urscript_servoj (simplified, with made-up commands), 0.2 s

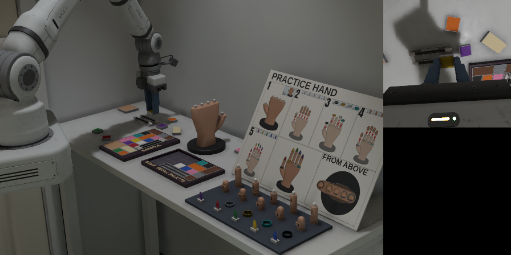R joints -39 51 92 1 37 22, 515 375 58, 0 1 -100, 28 -96 -1, 27. Torso joints 522. Base. Camera -34 -1532 737, 31 88 -35, 94 -35 -4
servoj([-0.6874, 0.8917, 1.6020, 0.0126, 0.6420, 0.3920])
rq_move(192)
set_torso([0.522])
set_base([0.000, 0.000, 0.0000])

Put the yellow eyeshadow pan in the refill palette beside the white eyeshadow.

servoj([-0.6198, 0.8135, 1.7874, 0.0158, 0.5353, 0.3121])
rq_move(197)
set_base([0.000, 0.000, 0.0001])
